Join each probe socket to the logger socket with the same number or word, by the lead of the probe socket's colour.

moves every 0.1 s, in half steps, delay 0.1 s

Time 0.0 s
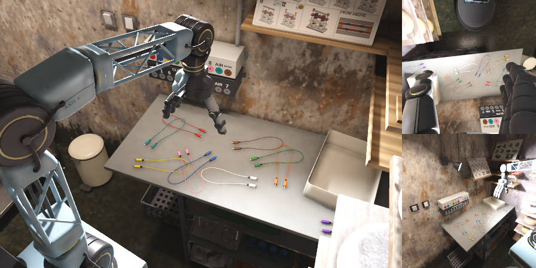C546 R494675432500600500416500554152t500408676i530590678m500590678r470590678e419593345

hold
B504500500
B516500500
B531500500
B545500500
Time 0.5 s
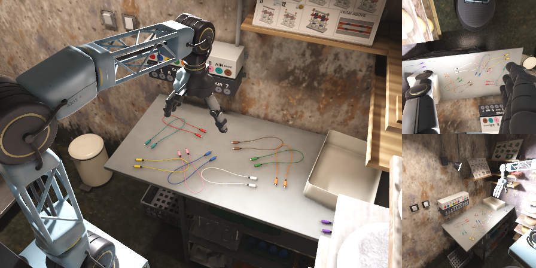C546 R496674435500600500416500554152t500408676i530590678m500590678r470590678e420593347

B554500500
B559500500
B558500501
B553500501
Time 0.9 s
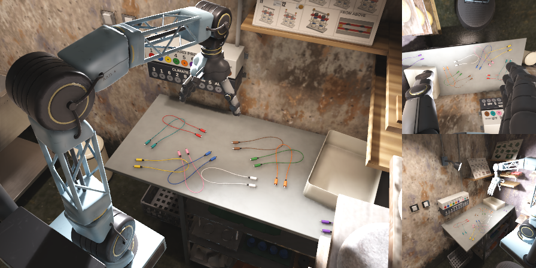C546 R509675455500600500416500554152t500408676i530590678m500590678r470590678e432593365

B542500500
B528500500
B513500500
hold
